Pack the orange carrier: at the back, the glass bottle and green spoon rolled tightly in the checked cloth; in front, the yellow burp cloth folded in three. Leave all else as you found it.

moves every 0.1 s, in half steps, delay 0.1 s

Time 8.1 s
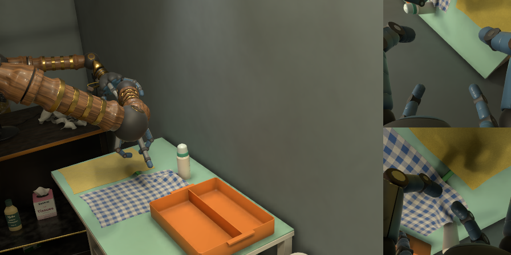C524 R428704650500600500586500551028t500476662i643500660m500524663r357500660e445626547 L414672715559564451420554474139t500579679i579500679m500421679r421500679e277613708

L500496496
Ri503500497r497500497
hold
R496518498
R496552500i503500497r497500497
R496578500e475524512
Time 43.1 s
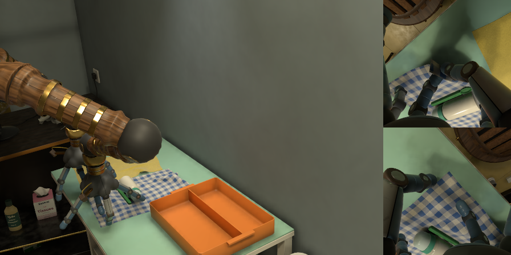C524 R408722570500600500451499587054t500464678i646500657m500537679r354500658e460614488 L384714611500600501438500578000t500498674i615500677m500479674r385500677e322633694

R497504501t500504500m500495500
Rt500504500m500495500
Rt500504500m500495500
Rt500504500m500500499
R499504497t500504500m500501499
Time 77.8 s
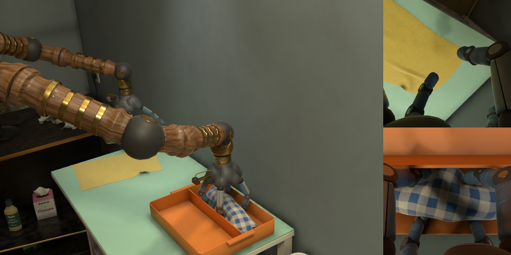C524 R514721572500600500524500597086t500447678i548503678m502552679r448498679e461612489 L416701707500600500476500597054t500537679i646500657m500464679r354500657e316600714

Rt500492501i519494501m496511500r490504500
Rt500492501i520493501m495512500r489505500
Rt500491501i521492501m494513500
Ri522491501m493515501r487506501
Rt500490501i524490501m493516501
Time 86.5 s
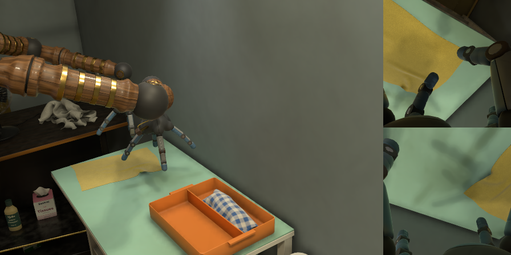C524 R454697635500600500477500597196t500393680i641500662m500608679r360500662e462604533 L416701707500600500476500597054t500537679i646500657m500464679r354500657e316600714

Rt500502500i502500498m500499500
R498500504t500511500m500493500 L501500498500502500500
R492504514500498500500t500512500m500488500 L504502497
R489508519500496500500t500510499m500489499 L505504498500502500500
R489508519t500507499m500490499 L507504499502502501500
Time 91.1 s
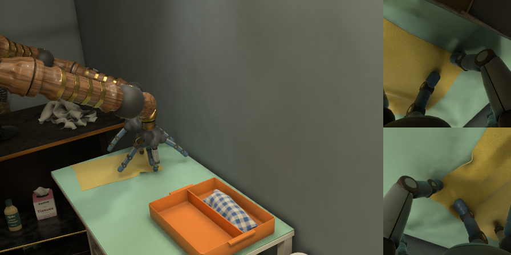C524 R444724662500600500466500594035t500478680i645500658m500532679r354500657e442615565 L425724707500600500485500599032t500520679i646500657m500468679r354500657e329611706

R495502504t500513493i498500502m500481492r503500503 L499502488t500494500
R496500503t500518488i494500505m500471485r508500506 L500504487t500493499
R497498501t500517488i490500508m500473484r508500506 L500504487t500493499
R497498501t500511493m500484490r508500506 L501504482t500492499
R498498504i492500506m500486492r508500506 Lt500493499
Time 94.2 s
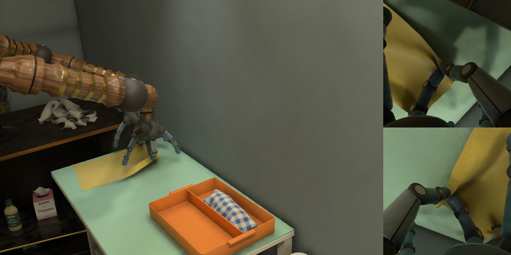C524 R443714665500600500466500594000t500495675i621500675m500513674r385500677e445610565 L426714704500600500486500599000t500497675i616500677m500479675r384500677e327607709

hold
R477464483 L475464484500496500500e482482513
R456428467500496500500 L451428469500494500500e454466525
R450412462 L443412462500494500500e445464525
R450416462500496500500 L444414460500494500500e452464522
R457414463499494502500 L449414463499492502500
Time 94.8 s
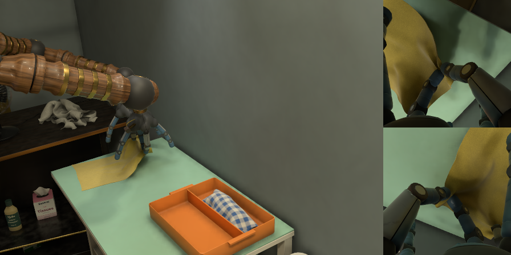C524 R435702660501600501465500593000t500495675i621500675m500513674r385500677e451605559 L418702700501600500482500598000t500497675i616500677m500479675r384500677e318601714

R465412463 L458412464499492502500
R473408465497496501500e524462481 L467408464499494502500
R478406465497494501500e524454486 L474404463498494504500
R487402466e523454483 L481400464498492504500
R493400467499496502500e522454480 L487400466499492502500
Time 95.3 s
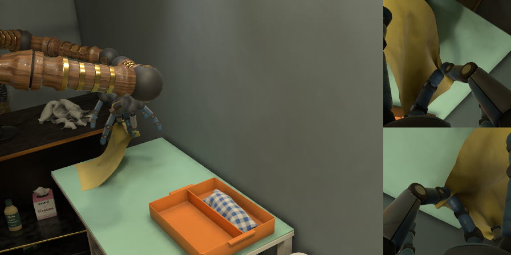C524 R427678650501600501460500592000t500495675i621500675m500513674r385500677e459596551 L407678690501600501475500597000t500497675i616500677m500479675r384500677e307590718

R500400466499494502500e522450480 L494400465499494502500
R507402463e521452477 L502402462499494502500
R514404458497496501500e522456469 L508406456499494502500
R520408451497496501500e521452466 L513408450499494502500
R526416444499496502500 L520414443499492502500
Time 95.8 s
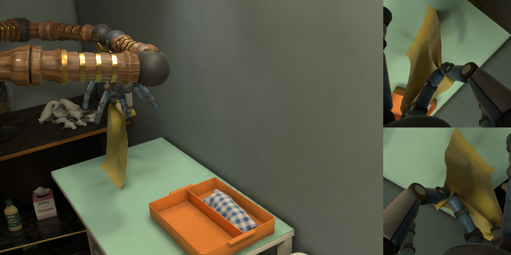C524 R427652641501600501456499590000t500495675i621500675m500513674r385500677e466583543 L406652681501600501469500595000t500497675i616500677m500479675r384500677e309578720

R532422438499494502500 L526422435497492501500e559460496
R538430430 L532430429499494502500
R543436425497496501500 L537436424499494502500
R547446421497496501500e515470426 L539446419500494500500
R549454418497494501500e513474418 L543454416500494500500
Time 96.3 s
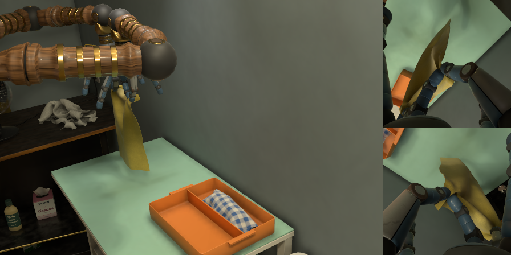C524 R437632624500600501453499588000t500495675i621500675m500513674r385500677e471573526 L414632664500600500463500593000t500497675i616500677m500479675r384500677e326567719

R550462416e509482412 L544462415500494500500
R551470414500496500500e504490409 L545470413498492499500
R552476412e500488409 L546478411
R550484411497498501500e498458403 L547484409500498500500
R550492411e492460402 L549490410500498500500
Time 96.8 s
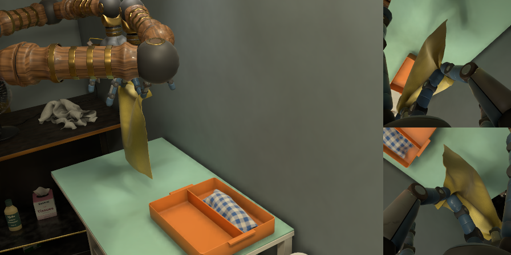C524 R451622601500600501449499586000t500495675i621500675m500513674r385500677e473568500 L426622641500600500457500590000t500497675i616500677m500479675r384500677e349561710

R550494411e486482408 L550492413
R550498411 L550498413
R550498411 L550500413e580502437
R550498413 L550500413e574496435
R548498412 L549500415e568498434
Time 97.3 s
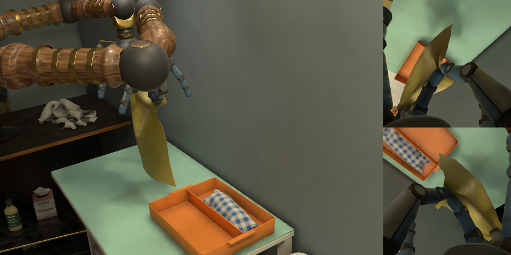C524 R465621577499600501449499586000t500495675i621500675m500513674r385500677e469564473 L441621616500600501456499590000t500497675i616500677m500479675r384500677e373560694

R548498412e468504421 L547500414e565500431
R549496415e466502429 L547498414e564500423
R549498415e466500433 L549498415e562504420
R547500414e467502439 L548502417e558506418
R549498415e464504440 L548500417e552500417
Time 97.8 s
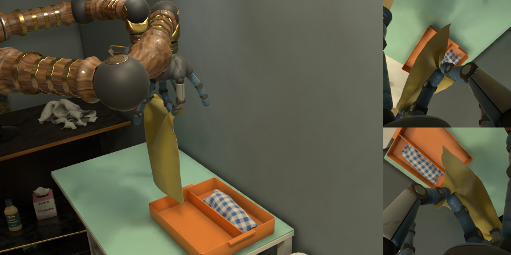C524 R480621553499600501449499586000t500495675i621500675m500513674r385500677e459565451 L455621592499600501456499590000t500497675i616500677m500479675r384500677e392558674

R549498415e466506450 L549500415e547498414
R550498413e467504452 L549500415e546502407
R544498419e468502458 L545500422e540506410
R525496450 L526498453e520502447
hold
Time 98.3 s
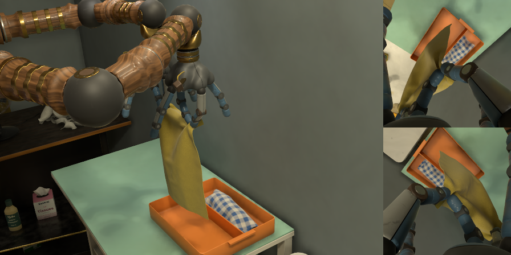C524 R494621529499600501449499586000t500495675i621500675m500513674r385500677e449566436 L469621568499600501456499590000t500497675i616500677m500479675r384500677e404558649

hold
hold
hold
R497500496
L497500496
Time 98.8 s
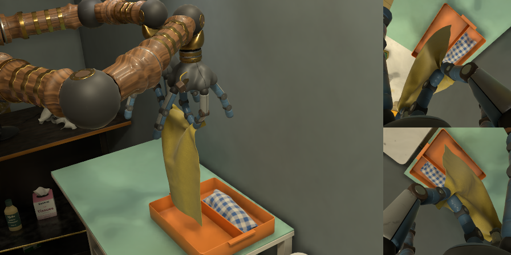C524 R495621528500600500449500586000t500495675i621500675m500513674r385500677e448566435 L470621567500600500456500590000t500497675i616500677m500479675r384500677e405558648

hold
hold
hold
hold
hold
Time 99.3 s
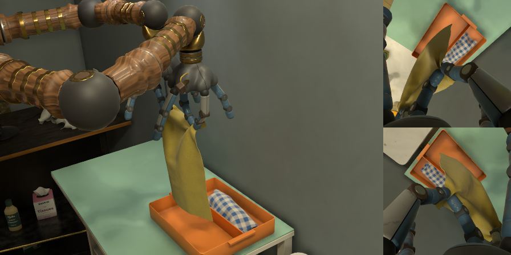C524 R495621527500600500449500586000t500495675i621500675m500513674r385500677e448566435 L470621566500600500456500590000t500497675i616500677m500479675r384500677e405558648

hold
hold
hold
hold
hold
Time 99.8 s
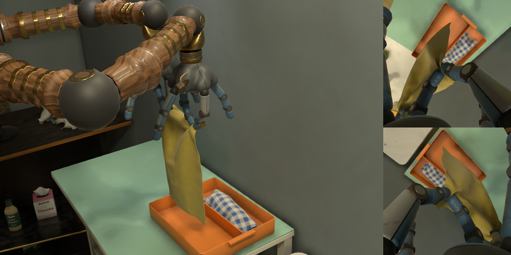C524 R495621527500600500449500586000t500495675i621500675m500513674r385500677e448566435 L470621566500600500456500590000t500497675i616500677m500479675r384500677e405558648

hold
hold
hold
hold
hold
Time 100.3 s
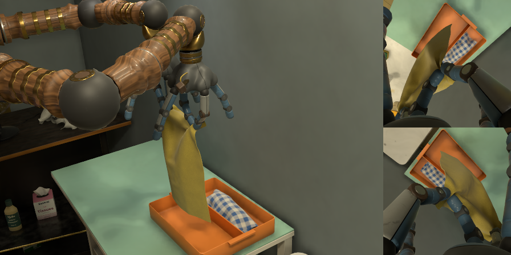C524 R495621527500600500449500586000t500495675i621500675m500513674r385500677e448566435 L470621566500600500456500590000t500497675i616500677m500479675r384500677e405558648

hold
hold
hold
hold
hold
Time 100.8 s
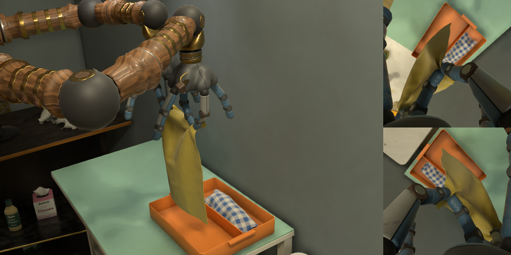C524 R495621527500600500449500586000t500495675i621500675m500513674r385500677e448566435 L470621566500600500456500590000t500497675i616500677m500479675r384500677e405558648

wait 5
R496534500 L496534500
R494568499 L494570499
R488582493e489552492 L487586495e503550499
R482580490e484544487 L481580492e501542498
R481578489e485544490 L481578492e499542497
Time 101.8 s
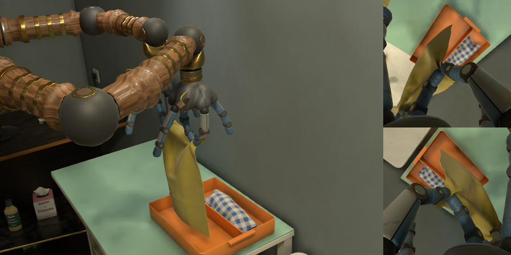C524 R494636526499600500449499586000t500495675i621500675m500513674r385500677e447574434 L469636565500600500456500590000t500497675i616500677m500479675r384500677e405565648

R487574495e490546497 L487574495e498544495
R509562509e504538514 L506564510e501538494
R530550521e519528528 L527554522e501530489
R538546527e524524536 L538548530e502526488
R538546527e524524536 L539546528e501526485
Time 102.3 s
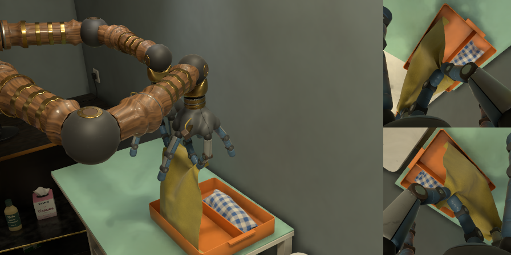C524 R496654528499600500449499586000t500495675i621500675m500513674r385500677e446584435 L471654567500600500456500590000t500497675i616500677m500479675r384500677e405574648

R536546526e521524537 L536546526e505526482
R534544525e521522537 L536544526
R535542524 L536542526
R537544525 L536544526
R538546527 L538546527
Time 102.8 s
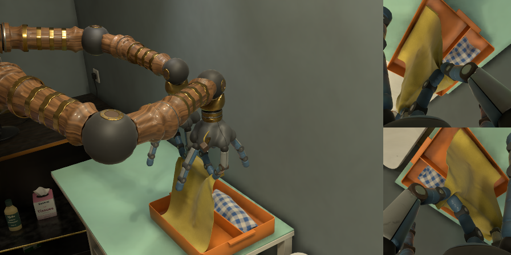C524 R507667535499600500449499586000t500495675i621500675m500513674r385500677e452590445 L482668574499600500456500590000t500497675i616500677m500479675r384500677e405581644

R531546523 L531546523
R497544501 L498546504
R462546477 L463546480e494526499
R444546465 L445546468e495522502
R442546464 L443546467
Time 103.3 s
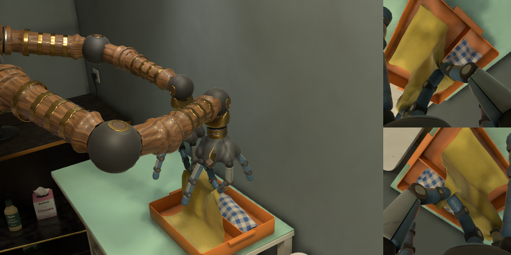C524 R508681535499600500449500586000t500495675i621500675m500513674r385500677e452597449 L483681574500600500456500590000t500497675i616500677m500479675r384500677e405588641

R445548468e465528467 L445550468
R448550470e466524470 L446550469
R449548468500500500500e464524469 L448548470
R446548469 L446550470
R445548468 L446548469
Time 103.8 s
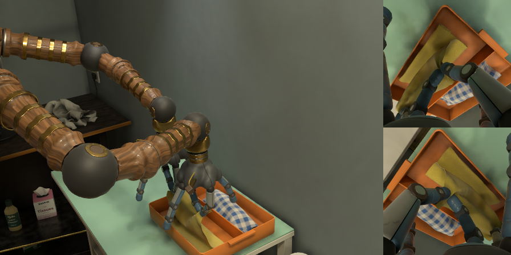C524 R493695526500600501449500586000t500495675i621500675m500513674r385500677e441604438 L468695565500600500456500590000t500497675i616500677m500479675r384500677e402596642

R454546472 L452546471
R489534494 L489534496
R530522521 L529524522e502508483
R552518535 L552518538e504502480
R553518536 L552518538e503506477
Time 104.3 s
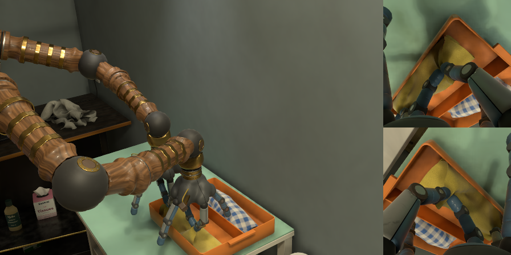C524 R491705525500600501449499586000t500495675i621500675m500513674r385500677e437610437 L466705564500600501456500590000t500497675i616500677m500479675r384500677e401602639

R550516534 L551516537e504508475
R543514530r499500500 L545514531t500485489e504508472
R524506518t500507494i506500496m500486492r492500496 L526506519t500494494i508500496m500518491r492500496e503504479
R506500506t500492500i513500492m501500500r483500491 Lt500515503i517500491m500506499r483500491
Rt500482504i522500485m500510505r473500482 Lt500525504i521500487m500497503r479500487
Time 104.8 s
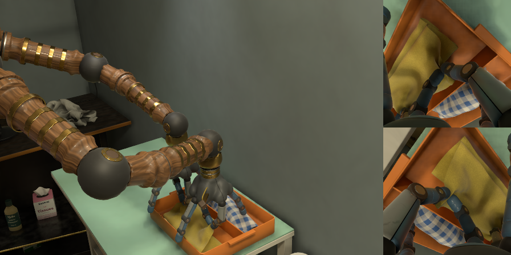C524 R502709532499600500449499586000t500494675i624500673m500513674r380500675e445612448 L478710571500600500456500590000t500499675i620500675m500480675r380500675e402604634

Rt500481505i519500486m500513506 Lt500520503i518500488m500493505r482500488
Rt500488503i510500492r487500489 Lt500514501i514500489m500493504r486500489
Rt500496501i505500496 Li509500493r491500493
Rm500501500
R497494501t500501500 L497494501t500500501
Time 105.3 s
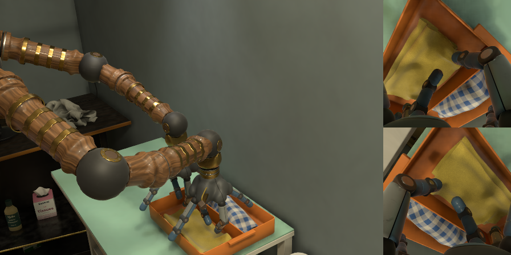C524 R502709532500600500449500586031t500474679i645500659m500525679r355500658e445612448 L477710571500600500456500590030t500525678i645500659m500475679r355500659e402604635

R497476501 L497476501
R497452501 L497452501
R497420501 L497422501
R496404500e516452488 L497404501e510452519
R497432501 L496432500e510464507
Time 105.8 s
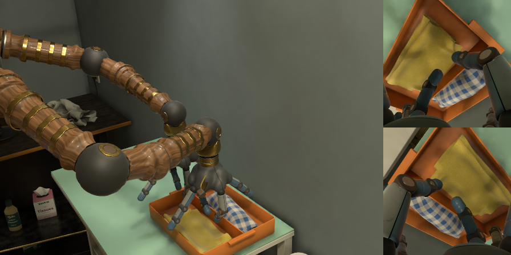C524 R502697532500600501449500586030t500475679i644500659m500524679r354500657e445608446 L478697571501600500456500590030t500524679i646500658m500475679r354500658e402599638

hold
hold
hold
L497498501
R496496500
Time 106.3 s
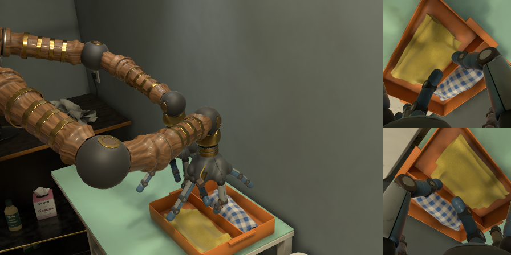C524 R502692532500600500449500586030t500475679i644500659m500524679r354500657e447603444 L478692571500600500456500590030t500524679i646500658m500475679r354500658e403594640

R495494502 L496494503
R494496503 L495494504
hold
hold
hold
R471480473t500495500m500505500 L455486512t500505500m500495500
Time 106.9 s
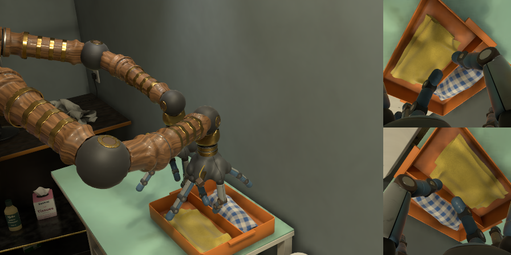C524 R502691532500600500449500586030t500475679i644500659m500524679r354500657e447603444 L477691571500600500456500590030t500524679i646500658m500475679r354500658e403594641

R445464443t500490500m500511500 L414472524t500510500m500490500
R431456430t500485500m500515500 L400464530t500515500m500485500e470486584
R430458432t500485500m500516500 L399466527t500515500m500484500e472482573
R435462431 L401468528
R438464430e442472439 L404470530
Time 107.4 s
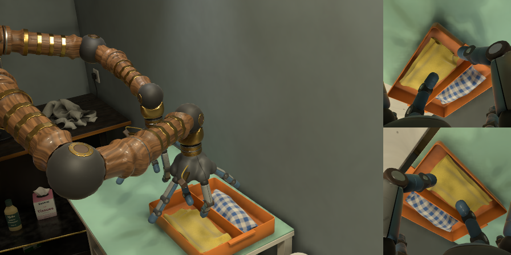C524 R489683519501600501449500586059t500460679i644500659m500539679r354500657e435600429 L458685577502600500456501590059t500540679i646500658m500461679r354500658e397591659

R437462432 L405470528
R439464437 L403470527
R458476459 L401470528e464490553
L408470527e467486548
L442482519e482486529
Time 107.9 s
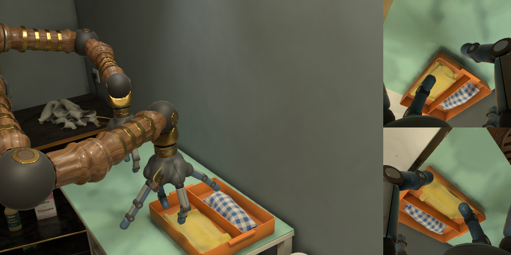C524 R475674502501600501449500586070t500455679i644500659m500545679r354500657e418593414 L432677584502600500456501590070t500544679i646500658m500455679r354500658e386588677

Le496496507
hold
L496498498
hold
hold
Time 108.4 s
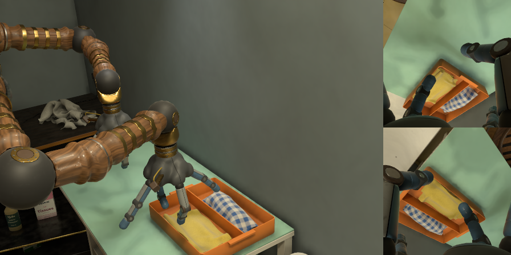C524 R475675502500600501449499586070t500455679i644500659m500545679r354500657e419593414 L425675586501600500456500590070t500544679i646500658m500455679r354500658e384587680

hold
hold
hold
hold
hold
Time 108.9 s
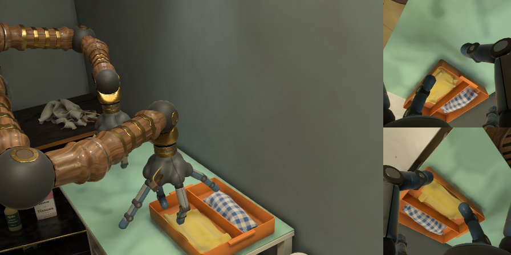C524 R475675502500600500449500586070t500455679i644500659m500545679r354500657e419593414 L425675586500600500456500590070t500544679i646500658m500455679r354500658e384587680

hold
hold
hold
hold
hold
